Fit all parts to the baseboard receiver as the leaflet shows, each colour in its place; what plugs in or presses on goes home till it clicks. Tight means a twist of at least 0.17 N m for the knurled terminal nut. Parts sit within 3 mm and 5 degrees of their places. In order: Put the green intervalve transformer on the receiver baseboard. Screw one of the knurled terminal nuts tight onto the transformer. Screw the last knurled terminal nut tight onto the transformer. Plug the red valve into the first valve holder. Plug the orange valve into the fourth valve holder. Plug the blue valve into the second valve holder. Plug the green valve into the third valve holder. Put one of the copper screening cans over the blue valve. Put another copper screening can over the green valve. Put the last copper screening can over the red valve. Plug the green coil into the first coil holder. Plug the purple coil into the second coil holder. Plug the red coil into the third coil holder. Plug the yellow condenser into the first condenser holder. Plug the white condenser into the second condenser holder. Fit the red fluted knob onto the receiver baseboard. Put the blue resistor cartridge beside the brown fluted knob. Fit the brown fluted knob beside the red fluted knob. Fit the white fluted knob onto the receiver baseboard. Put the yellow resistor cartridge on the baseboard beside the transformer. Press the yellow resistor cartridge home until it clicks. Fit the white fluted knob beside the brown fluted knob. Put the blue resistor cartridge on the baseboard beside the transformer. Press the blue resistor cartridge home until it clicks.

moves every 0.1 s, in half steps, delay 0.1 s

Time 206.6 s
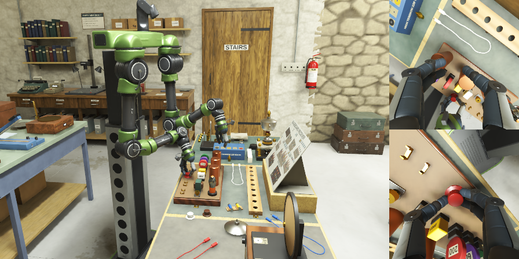C516 R488682644500600501432499574019t500482643i512519646m488518645e416624595 L539642663509597524538519410031t500524645i512477647m488476646e463625707

R499498501
Rt500513495i500488496m500488496
R499500501t500501500i500500501m500499500
Rt500499500i500501500m500501500
R499498501t500498500i500503500m500503500
R499484499t500498499
R499462496
R501446479500504500500m500501500
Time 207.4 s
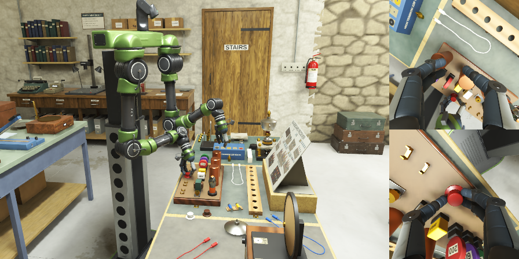C516 R488681644500600501432499574025t500479643i512522646m488521646e416624595 L539642663510596524538519410031t500524645i512477647m488476646e463625707

R507444453500510500500t500498501i500503500m500502500
R515446419500524500500t500496502m500503500 L499500484t500509500i500491500m500491500
R522446384500540500500 L500504458499502501500t500515500i500485500m500486500
R526448357500554500500t500497502m500502501 L502510421496506501500m500487500
R530450341500564500500t500498501i500501500 L504520388493510501500
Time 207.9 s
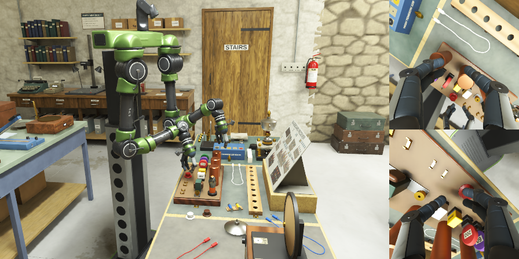C516 R490670633500600502441498581032t500476644i512524646m488524646e412623594 L539643661509597524538519409043t500531645i512470647m488470646e463625707

R530454336497570500500m500501501 L505528364492514503500
R532456334497576500500 L506536351490518504500i500499500
R532458334497576500500 L506540349489520506500
R532462334497576500500 L506544349486520506500
R530466333497570500500 L506548349484520507500
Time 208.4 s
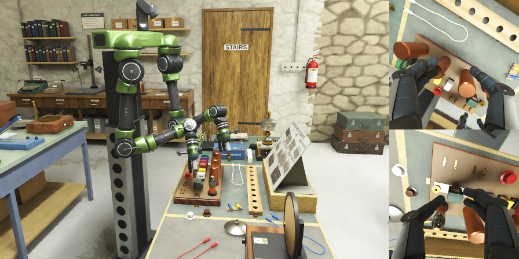C516 R497661600501600503486497599034t500474645i512525646m488525647e411624602 L540649634509598519528516405059t500539645i512462647m488463646e473623697

R530470336497564500500 L506552349484522507500
R528480350497550500500 L506558351484522507500
R522492378497532500500 L506564354484522507500
R514502415497516500500 L505572359486520509500
R508504455497508500500 L505578364486520509500
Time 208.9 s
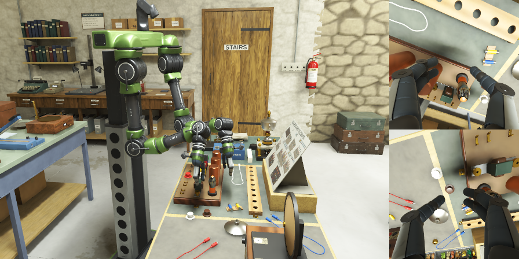C516 R503656568501600502527498596035t500474645i512525646m488525647e427625604 L542660603506599509513508401060t500539645i512462647m488463646e483618682

L506586377487518507500
L507594394489514506500
R499498501 L505594421490510504500
L503586449
L501564476
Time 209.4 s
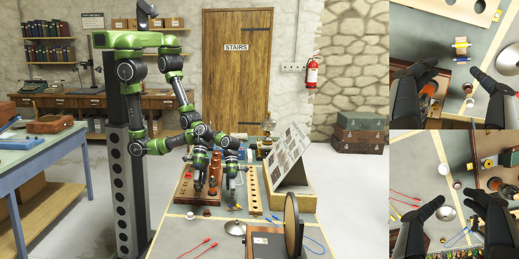C516 R504657562501600501530499595035t500474645i512525646m488525647e429624603 L543676579501600502502502400060t500539645i512462647m488463646e493607664

L499538493497502500500
hold
hold
L500498503
hold
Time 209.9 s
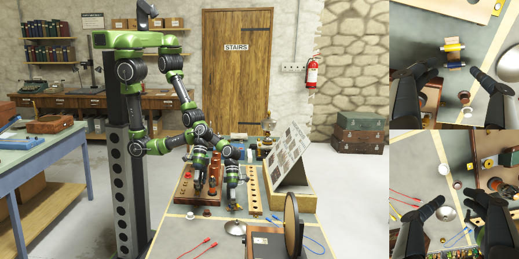C516 R504656562501600501530499595035t500474645i512525646m488525647e429624603 L543686574500600500499500400060t500539645i512462647m488463646e496603659

hold
hold
R500498503
L499498504
hold
R499498504
L500498503
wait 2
R486490480500508500500 L499510501
